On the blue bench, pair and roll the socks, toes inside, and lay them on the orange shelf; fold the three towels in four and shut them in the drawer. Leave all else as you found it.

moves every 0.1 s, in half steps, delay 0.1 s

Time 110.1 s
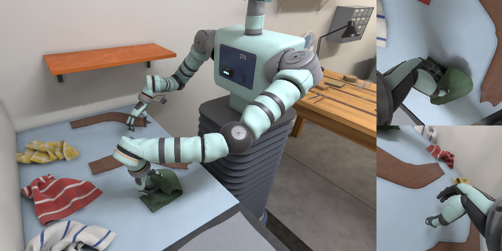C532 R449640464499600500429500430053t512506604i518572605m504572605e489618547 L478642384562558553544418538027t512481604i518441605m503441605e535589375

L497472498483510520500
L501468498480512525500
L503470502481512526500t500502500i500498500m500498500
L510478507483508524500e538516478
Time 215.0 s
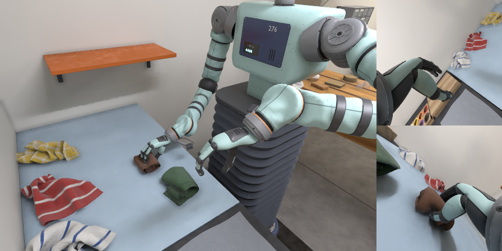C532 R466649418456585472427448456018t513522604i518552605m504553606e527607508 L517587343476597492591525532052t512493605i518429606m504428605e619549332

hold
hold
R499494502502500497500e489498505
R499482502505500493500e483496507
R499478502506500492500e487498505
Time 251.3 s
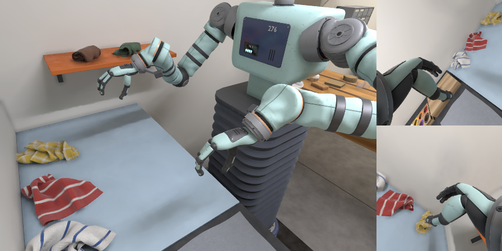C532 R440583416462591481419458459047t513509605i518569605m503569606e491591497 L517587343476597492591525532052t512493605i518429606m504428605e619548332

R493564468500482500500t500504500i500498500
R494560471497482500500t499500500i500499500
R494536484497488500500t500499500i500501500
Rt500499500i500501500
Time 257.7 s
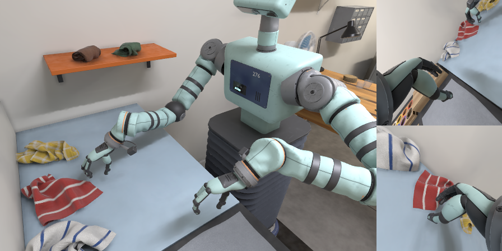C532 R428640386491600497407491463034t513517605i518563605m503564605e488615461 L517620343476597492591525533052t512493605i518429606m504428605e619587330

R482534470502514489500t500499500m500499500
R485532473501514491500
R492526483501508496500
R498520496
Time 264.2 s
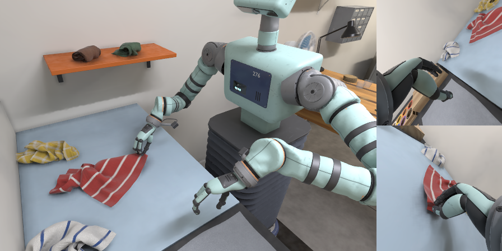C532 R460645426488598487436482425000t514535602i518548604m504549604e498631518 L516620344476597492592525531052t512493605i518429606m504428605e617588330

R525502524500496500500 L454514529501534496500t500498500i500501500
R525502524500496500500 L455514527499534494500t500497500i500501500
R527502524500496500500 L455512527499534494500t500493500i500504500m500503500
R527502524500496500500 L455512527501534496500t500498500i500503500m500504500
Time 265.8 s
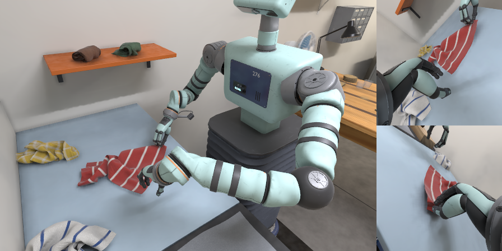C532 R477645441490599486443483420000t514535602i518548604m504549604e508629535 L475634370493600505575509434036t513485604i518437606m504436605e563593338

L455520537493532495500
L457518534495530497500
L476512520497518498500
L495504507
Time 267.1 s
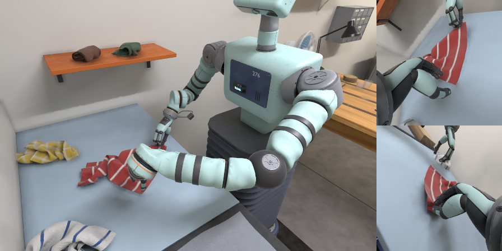C532 R477645441490599486443483420000t514535602i518548604m504549604e508629535 L465638378498600502556503417036t513485604i518436606m504436605e547593350

L488540545498522499500
L489538544498522499500
L495530525
L500520507499504502500
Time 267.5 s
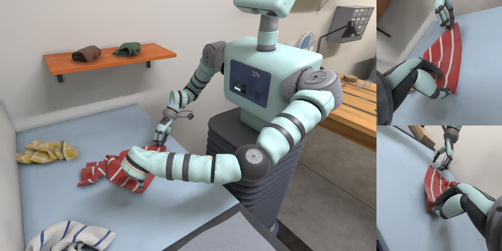C532 R477645441490599486443483420000t514535602i518548604m504549604e508629535 L462647388500600502542502409036t513485604i518436606m504436605e541595359

L502516501
L503516499
L503518499
L502516501t500498500i500502500m500502500
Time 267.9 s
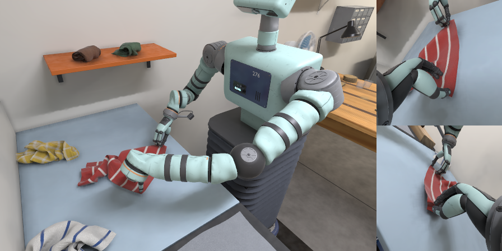C532 R477645441490599486443483420000t514535602i518548604m504549604e508629535 L462650388499600502541502409036t513485604i518436606m504436605e541597361

L501510503t500496500i500503499m500501500
L501510503t500492499i500506499m500502500
L499508504t501488498i500507498m500503499
L498508506t501488498i500506499
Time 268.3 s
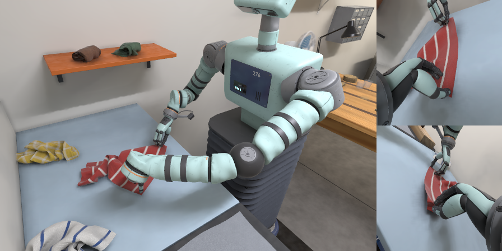C532 R477645441490599486443483420000t514535602i518548604m504549604e508629535 L462651388499600501541501409031t512483604i518441605m504438605e540597361

L499508504i500504500m500503500
L501506506t500495500i500503500m500502500
L501506506t500496500i500503500m500502500
L501506503t500496500i500503500m500502500
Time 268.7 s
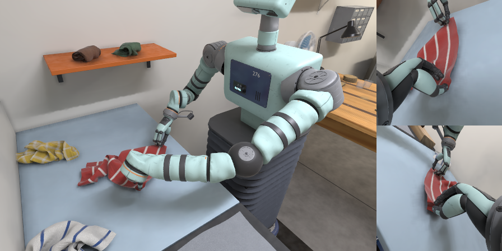C532 R477645441490599486443483420000t514535602i518548604m504549604e508629535 L461651389499600501541502409016t513473602i518447604m504442604e540597362

L501506503t500496500i500503500m500503500
L499506504
L499506504t500497499i500503499m500503500
L499506504t500497499m500503500
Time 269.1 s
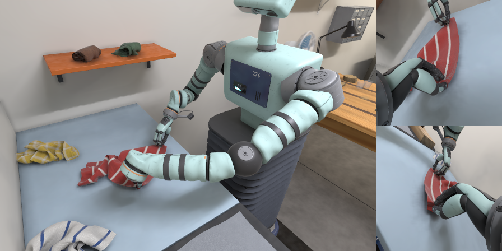C532 R477645441490599486443483420000t514535602i518548604m504549604e508629535 L461651390499600502541502409008t513468602i518450604m504446604e539597363

L499506504i500502500
L499504504
L501504506i500501500
Lt500498500i500501500m500501500
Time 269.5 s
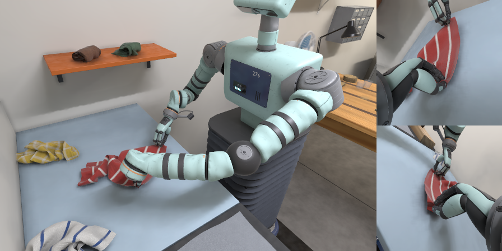C532 R477645441490599486443483420000t514535602i518548604m504549604e508629535 L460651391499600502541502409003t513467601i518453603m504448603e539597363

L502504501i500501500
hold
Lt500498500i500501500
Lm500501501
Li500502500
Lt500497500
Lm500501500
Re507504497 Li500503499m500501500
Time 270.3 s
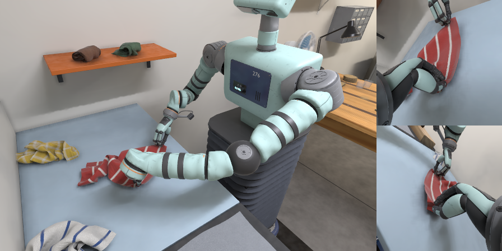C532 R477645441490599486443483420000t514535602i518548604m504549604e508629535 L460651391499600502541502409001t513466602i518454604m504450604e539597363

Re532520485 Lt500496499m500502500
Re556534471
Re565536462 Li499504499
Re565534458 Lm500501500
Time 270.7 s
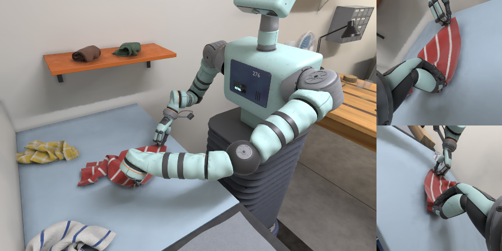C532 R477645441490598486443483420000t514535602i518548604m504549604e518635529 L460651391499600502541502409000t513465602i518454604m504452604e539597364

Re547522467 Lt500496499
Li500504499m500501500
hold
Lt501495499i500505499
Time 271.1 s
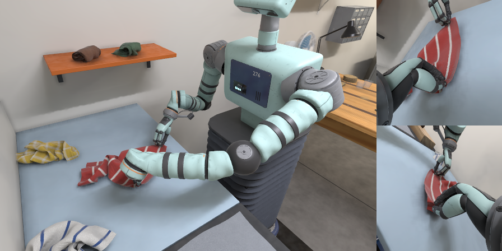C532 R477645441490599486443483420000t514535602i518548604m504549604e524637525 L460651391499600502541502409000t513465603i517454604m504453604e539597364

Lt501495498
Lt501494498m500501500
Li500505498m500502500
R500498500 L503498499
R497492498 L504486498
R498490496 L502474497
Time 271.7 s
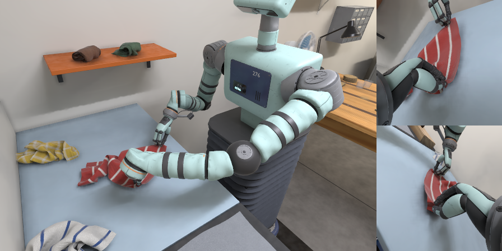C532 R476645441490599486443483420000t514535602i518548604m504549604e523637524 L461650391499600502541502409000t513465603i518454604m504454604e539596362

R497490498 L502470497i499506498
R490478493499500502500 L506464492502492501500
R482464488 L509456487503480502500
R477456484497498501500 L510452482505474503500t501493498
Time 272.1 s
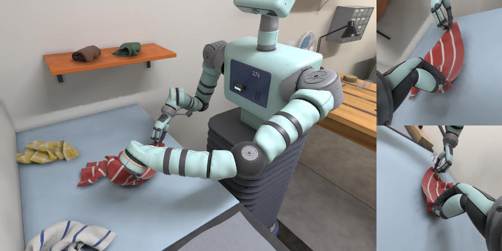C532 R473639439489598486443482420000t514535602i518548604m504549604e519638521 L461641389498600502548503412000t513465603i517455605m504455604e542594356

R477454484 L510450482507472505500
R477456484499498502500 L510450482505474503500
R474456485 L510450482505474503500m500501500
R474454485499498502500 L510450482507474505500e527476460
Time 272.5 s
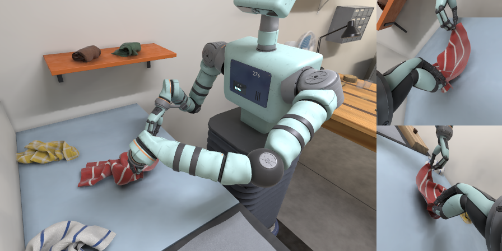C532 R468629435489598484444481419000t514535602i518548604m504549604e508636513 L463630385494600505565508424000t513465603i517454605m504455604e549591347

R476454486 L510450482507474505500i500507498
R477454484499498502500 L510450482505472503500
R475454483496498502500 L510450482505474503500t501493498
R474458482e459480467 L507454483505478506500m500501499
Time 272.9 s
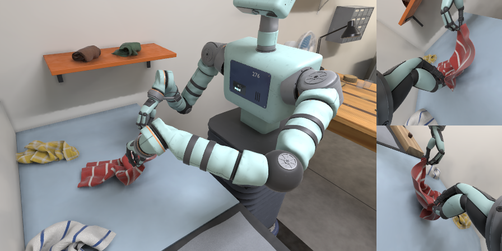C532 R462618431488598483446479419000t514535602i518548604m504549604e496633506 L465618381490599508579513440000t512464603i518455605m504455604e555585340

R473460479496498502500e463478465 L502458482503480507500i499507497
R473460476495498504500e462476467 L498462482503482507500t502494498
R471462478e463476470 L500462483503484507500
R471462478496500502500 L500462483503484507500
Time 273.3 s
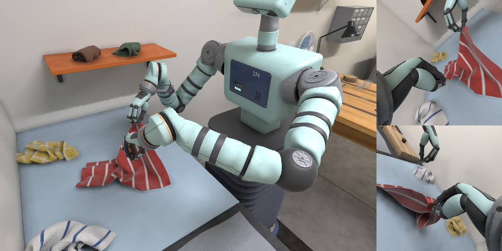C532 R454608425487597480447476419000t514535602i518548604m504549604e488628499 L464607377483598508586519454000t512463603i517457604m504456604e558581336

R473460476495498504500 L499460484504484508500
R474460477495498504500 L500460483504484508500
R474460477495498504500 L500462483503484507500
R473460476 L500462483503484507500t501499500i500502500m500500501
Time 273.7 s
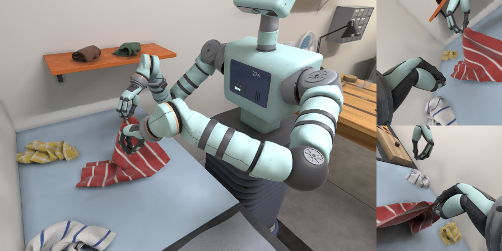C532 R448600421485596477449473419000t514535602i518548604m504549604e480621493 L463599373477597508590524464000t512463603i517457604m504456604e561577334

R471460478496500502500 L500460483503484507500t501501500i500501500m500499501
R471460478495500504500e477472467 L500460483503484507500t501501500i500501500
R473460476495498504500 L500460486503484507500m500501500
R474460477495498504500 L497460486503486507500t501499500i500502499
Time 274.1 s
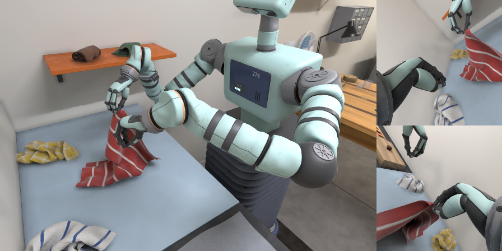C532 R442590415484595474450470419000t514535602i518548604m504549604e474615487 L463590369471595507592530476000t512464603i518456605m504455605e562573332

R475458480495500504500 L495458487501488506500
R475456483495500504500 L491456489499488504500
R475456483 L490456490499488504500
R475456483496498502500 L490458490501490506500
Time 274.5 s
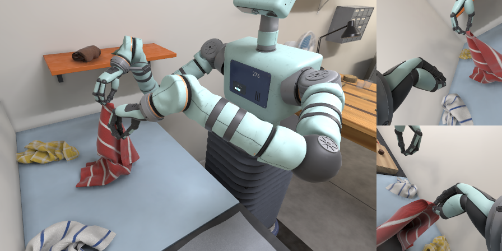C532 R435581410483594471451467420000t514535602i518548604m504549604e469607482 L460580366467594505593533485000t512464604i518457605m504456605e561568332

R476456481495498504500 L491458489501490506500
R476456481495500504500e489466470 L492458490499488504500
R478456483495500504500 L492458490499488504500
R486470488 L495470494499492504500
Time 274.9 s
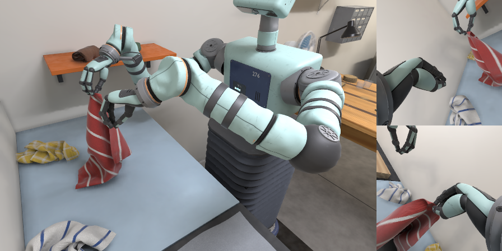C532 R430570406481593468452463420000t514535602i518548604m504549604e466599476 L458571363463593503593537493000t512464604i518456605m504456605e560563333

hold
L502500501
hold
hold
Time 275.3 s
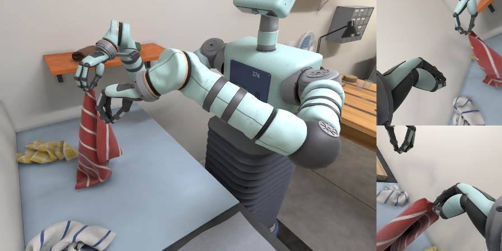C532 R429569405481593468453462420000t514535602i518548604m504549604e466598475 L457569363462593502592538494000t512464604i518456605m504456605e559562333

R502500501
hold
L503502502
hold
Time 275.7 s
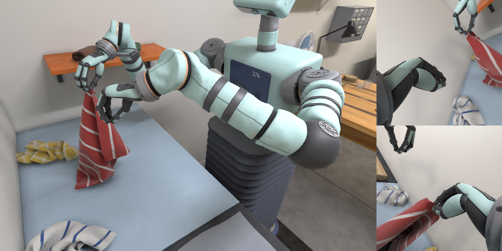C532 R429569405481593468453462420000t514535602i518548604m504549604e466597475 L457569363462593502592538494000t512464604i518456605m504456605e559562333

hold
hold
hold
hold
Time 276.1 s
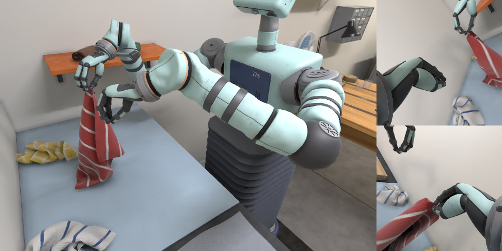C532 R429569405481593468453462420000t514535602i518548604m504549604e466597475 L458569363462593502592538494000t512464604i518456605m504456605e559562333

hold
hold
hold
hold
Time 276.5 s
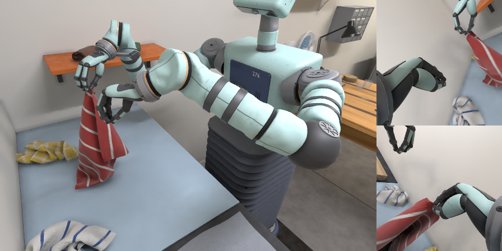C532 R429569405481593468453462420000t514535602i518548604m504549604e466597475 L458569363462593502592538494000t512464604i518456605m504456605e559562333

hold
hold
hold
hold
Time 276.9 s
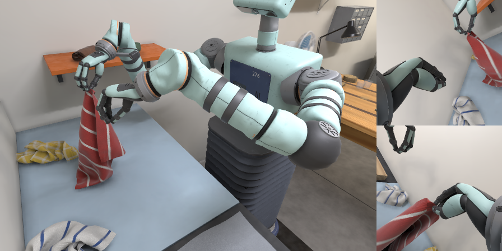C532 R429569405481593468453462420000t514535602i518548604m504549604e466597475 L458569363462593502592538494000t512464604i518456605m504456605e559562333

hold
hold
hold
hold
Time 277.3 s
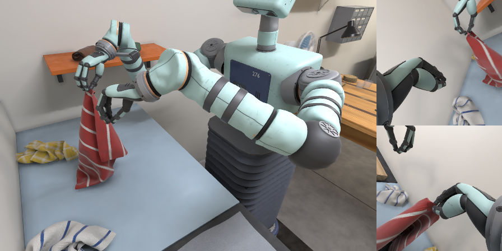C532 R429569405481593468453462420000t514535602i518548604m504549604e466597475 L458569363462593502592538494000t512464604i518456605m504456605e559562333

hold
hold
hold
hold
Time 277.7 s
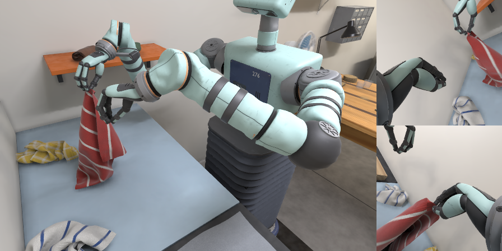C532 R429569405481593468453462420000t514535602i518548604m504549604e466597475 L458569363462593502592538494000t512464604i518456605m504456605e559562333

hold
hold
hold
hold
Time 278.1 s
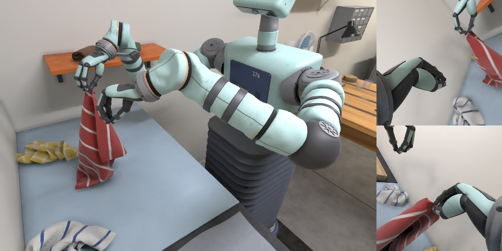C532 R429569405481593468453462420000t514535602i518548604m504549604e466597475 L458569363462593502592538494000t512464604i518456605m504456605e559562333

hold
hold
hold
hold
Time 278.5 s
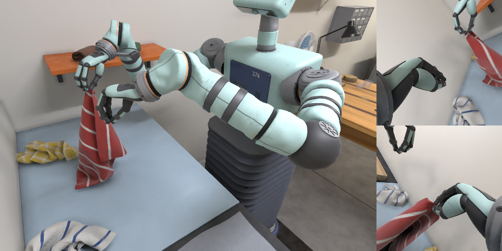C532 R429569405481593468453462420000t514535602i518548604m504549604e466597475 L458569363462593502592538494000t512464604i518456605m504456605e559562333

hold
hold
hold
hold
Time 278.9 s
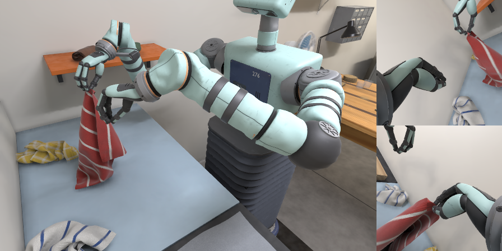C532 R429569405481593468453462420000t514535602i518548604m504549604e466597475 L458569363462593502592538494000t512464604i518456605m504456605e559562333

hold
R513518506 L507514500501504498500m500499500
R522536510501502498500 L512526496501506496500t501501500i500499500m500498500
R526544511504502498500 L515530496499506494500t501506501i500495501m500495501
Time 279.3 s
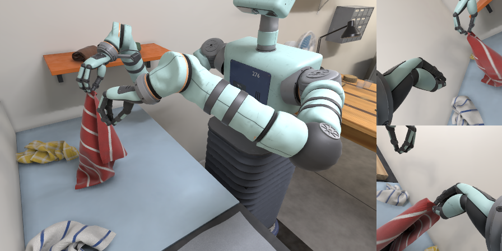C532 R431573406481593468452463421000t514535602i518548604m504549604e467601477 L459572363464593503593536492000t512465604i518456605m504455605e561564333

R526544511504502498500 L514530497499508494500m500497501
R525542513 L512530496499508494500t501509501i500492500m500493500
R524542514504502498500 L512530496499508494500t500503500i500497500m500498500
R525542513e519530511 L514530497499508494500t500507500i500493500m500493500
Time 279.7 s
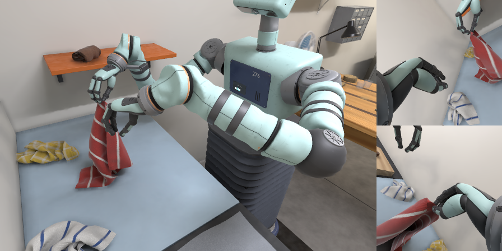C532 R436582409481594471450465421000t514535602i518548604m504549604e471608481 L461579362468595504594532486010t513472605i518449605m504449605e563567332

R524540511503502499500e523532509 L512530496499508494500t500502500i500498500m500498500
R524540511502502497500 L512530496499506494500t500507500i500493500m500493500
R525542513502502497500 L514530497499506494500t500502500i500498500m500499500
R525542513503502499500 L514530497501508496500t500507500i500493500m500494500
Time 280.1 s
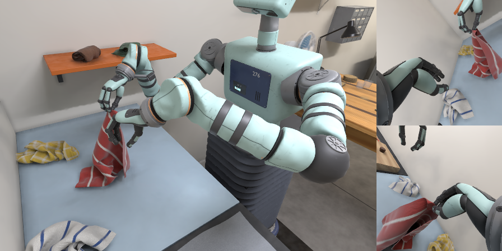C532 R442591411482595473448467421000t514535602i518548604m504549604e476616484 L464585361472596505594528481020t512477604i518444605m504444605e565569331

R525542513504502498500 L512530496501508496500t500502500i500498500m500498500
R525542513 L514532497498508496500t500506500i500495500m500494500
R524540514504502498500 L513532499498508496500t500502500i500499500m500498500
R526538515504502498500 L512532501499508494500t500505500i500496500m500496500
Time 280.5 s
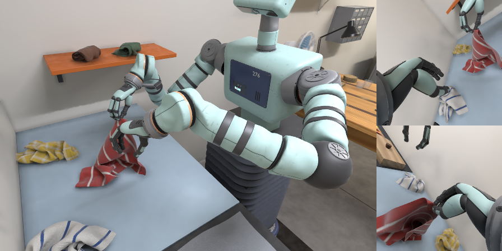C532 R447600414483595475447470421000t514535602i518548604m504549604e481622489 L467592360476597506594525475029t512482604i518440605m504439605e567573330

R526538515502500497500 L512532503499510494500t500502500i500498500m500499500
R526540515502500497500 L513534502498510496500t500504500i500496500m500496500
R526540515504502498500 L513532502498508496500t500502500i500498500m500498500
R526538515504502498500e529522515 L513532502498508496500t500504500i500496500m500496500
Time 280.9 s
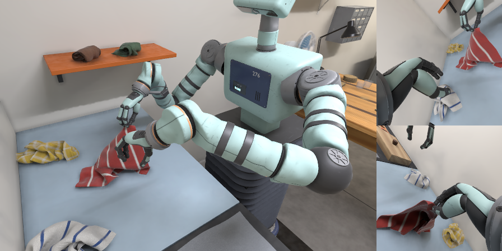C532 R453609417484596478446473421000t514535602i518548604m504549604e487627494 L469599360480598507592521468036t512485604i518436605m504436605e568576330

R525538517504502498500e529522515 L512534501498510496500t501502500i500498500m500498500
R526540515504500498500e528520519 L512532501498510496500t501504500i500497500m500497500
R524540514504500498500 L512532501498508496500t500502500
R524538514502502497500 L513532502499508494500t500503500i500497500m500497500
